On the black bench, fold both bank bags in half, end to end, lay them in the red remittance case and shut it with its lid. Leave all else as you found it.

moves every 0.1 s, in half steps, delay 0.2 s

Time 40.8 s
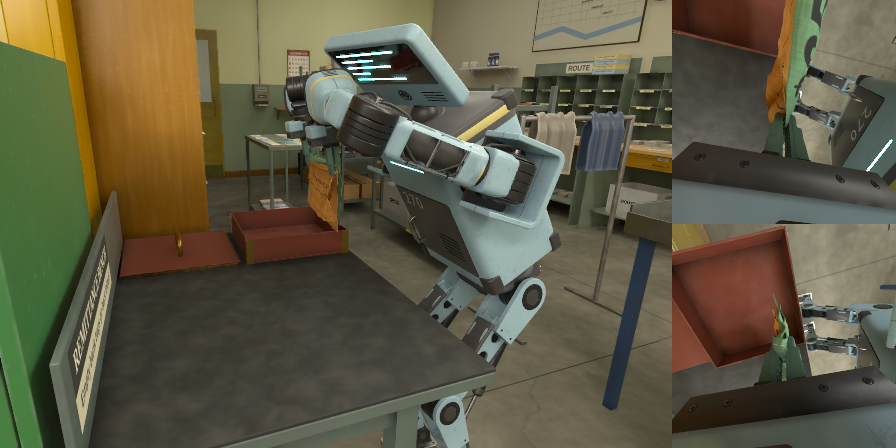C517 R482551585514599505592485535007e482525655 L499550540515599506593484534005e514514467

B497468499
B498470500
B498472500
B498475500
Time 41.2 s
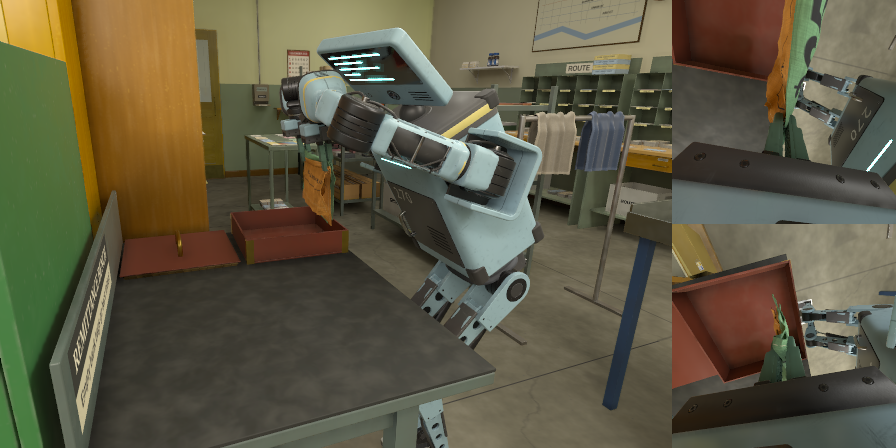C517 R478551599514599505593485535007e478525669 L495550554515599505593484534005e510514481

B499479500
B499483500
B499487500
B499492500
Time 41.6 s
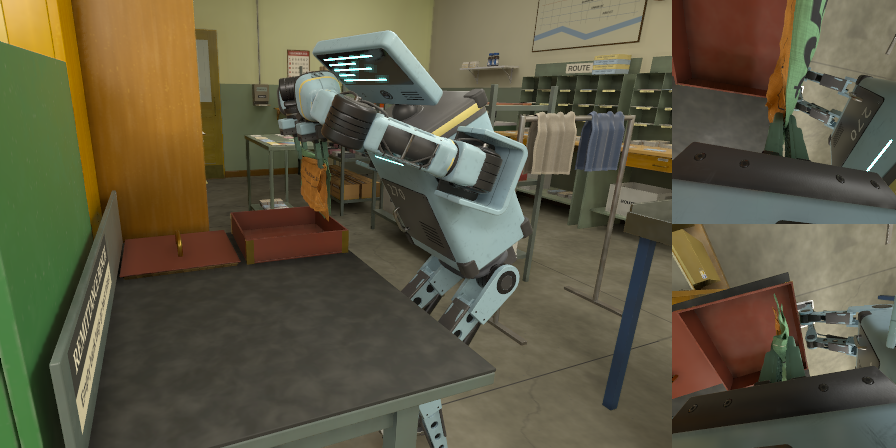C517 R475551609514599505593485535007e475525678 L492550564515599505593484534005e507514490

B500496500
hold
hold
hold
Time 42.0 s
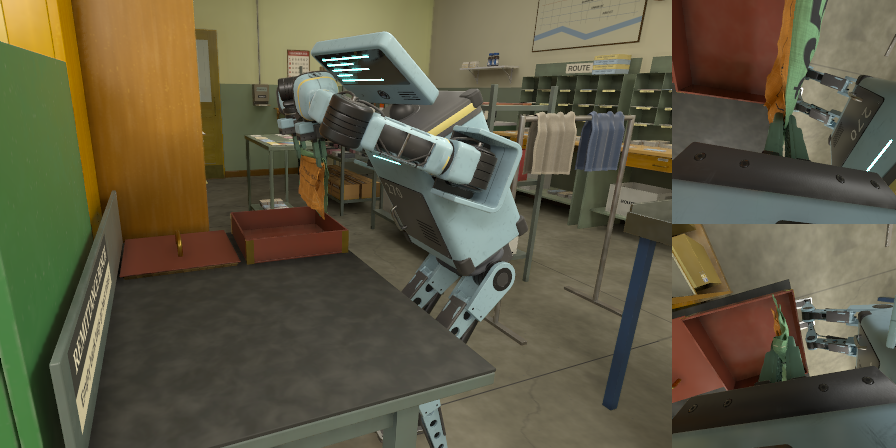C517 R474551612514599505593485535007e475525681 L491550567515599505593484534005e506514492

hold
hold
R500500500 L500500500
hold
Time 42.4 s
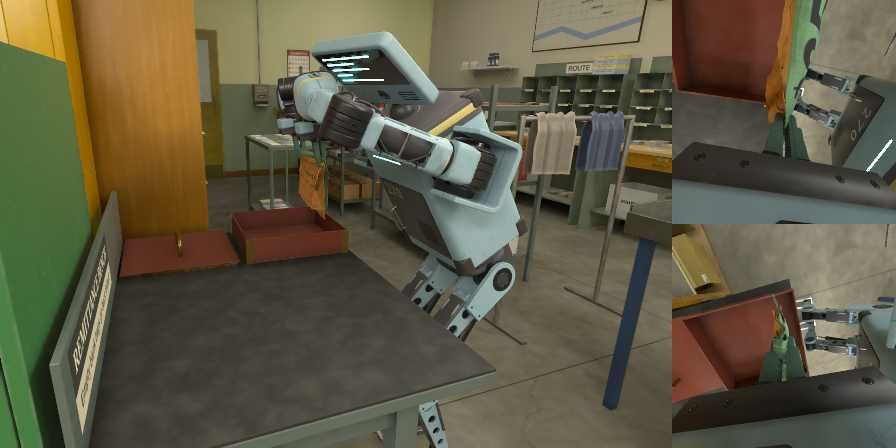C517 R474551612514599505593485535007e475525681 L491550567515599506593484534005e506514492

hold
hold
hold
hold
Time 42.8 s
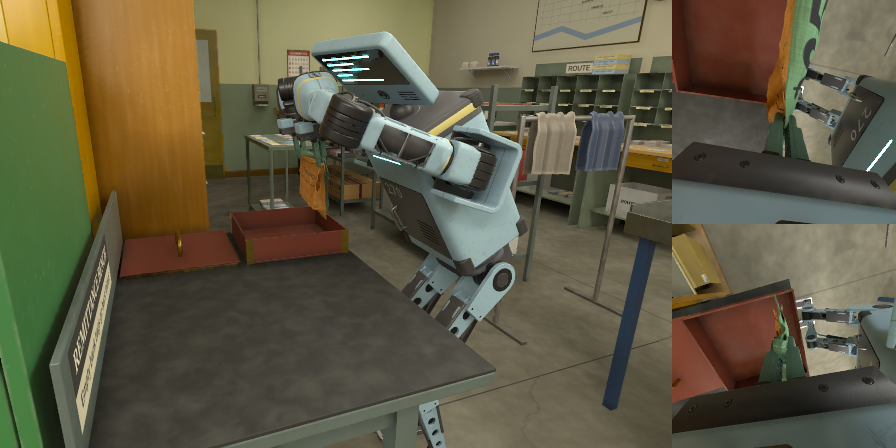C517 R474551612514599505593485535007e475525681 L491550567515599506593484534005e506515492

hold
hold
hold
hold
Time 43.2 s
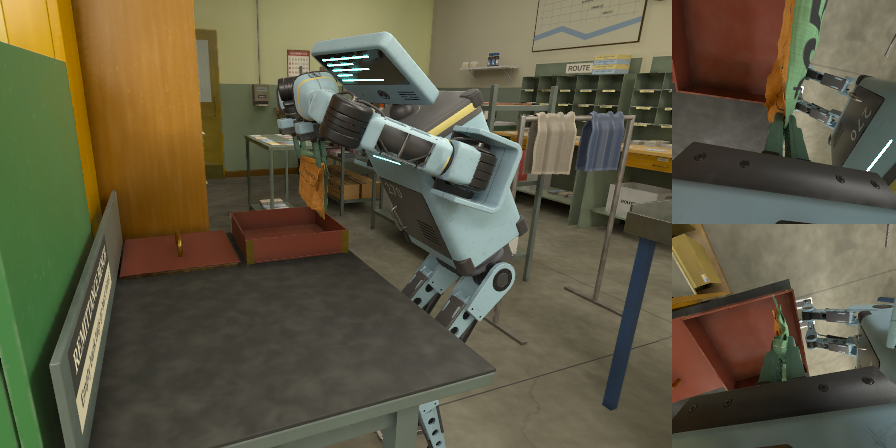C517 R474551612514599505593485535007e475525681 L491550567515599506593484534005e506514493

hold
R500526500 L502528501
R503556499 L503558499
R503578499 L500582500500498500500
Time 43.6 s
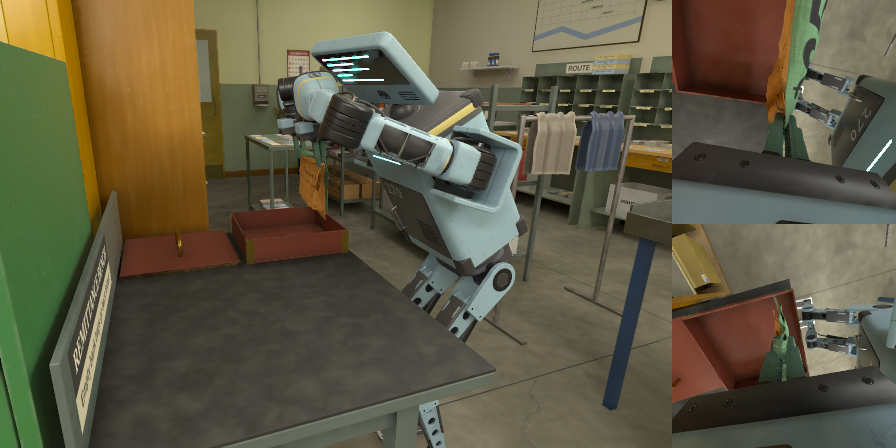C517 R474552612514599505593485535007e475526681 L491551567515599506593484534005e506516492

R498588496 L498592499
R486592492499500502500 L489594496499500502500e493542489
R472590488 L472590488
R456584484500500504500e490522489 L455584483498500503500
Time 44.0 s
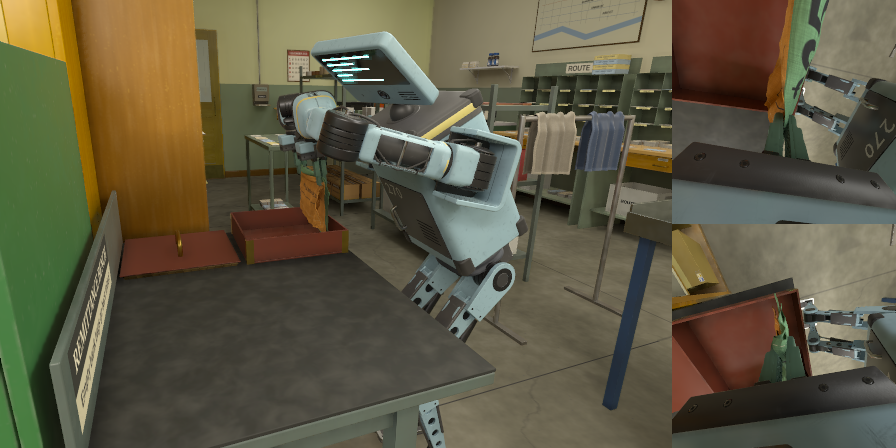C517 R474569611515599505592485535007e475534683 L491569567515599505593485535005e504525490

R442576480500500504500e483522478 L443578478
R435572476500500504500e479526476 L438572475500500504500
R435572476498500503500e480526474 L435570476500500504500
R433568477497500505500 L434566475499500506500
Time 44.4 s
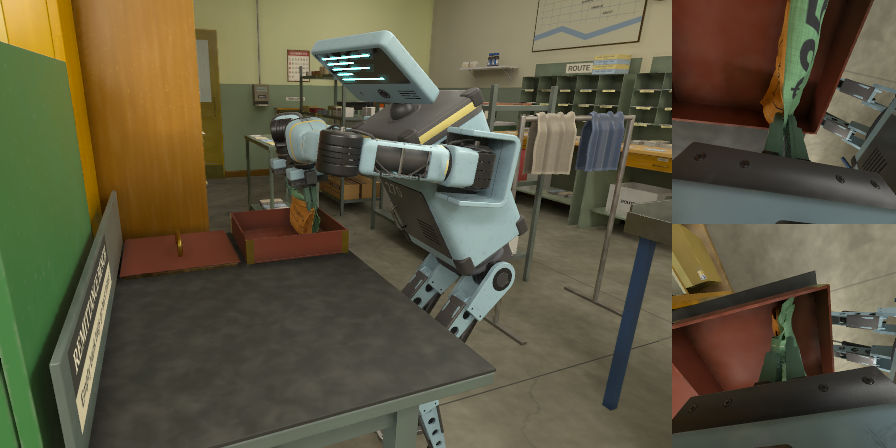C517 R464587607513599505593487535007e471540679 L481587563513599504593486535005e503535489

R436566479500500504500 L437566477
R445556479500500504500 L445556479498500503500
R451542481 L451544481498500503500
R456530484498500503500 L456532484
